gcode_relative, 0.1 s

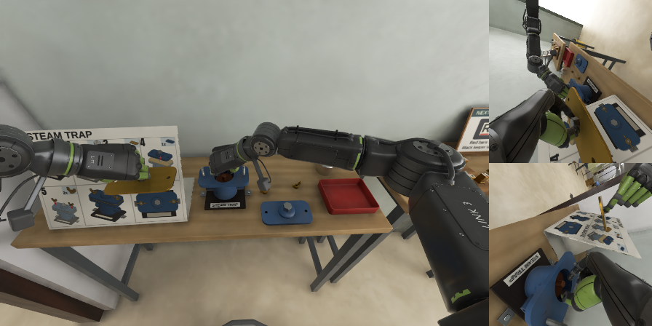R 539 51 112, 49 7 -87, -15 99 0, 12, tips 15 28 124, 15 66 125, 6 43 74, -10 40 66, -21 39 60. L 437 245 212, 58 0 -82, -1 100 0, 6, tips 16 -31 124, 16 -58 125, 7 -45 63, -10 -43 56, -22 -41 51. Base. Head -2 43. Camera 106 -1 560, 73 -3 -68, -4 -100 0

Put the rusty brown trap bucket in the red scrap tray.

T1 G91 G1 X-0.2 Y0.0 Z-5.2 A-0.1 B0.2 C0.0 S11.3
T2 G91 G1 X0.0 Y0.0 Z0.0 A0.0 B0.0 C0.0 S0.0
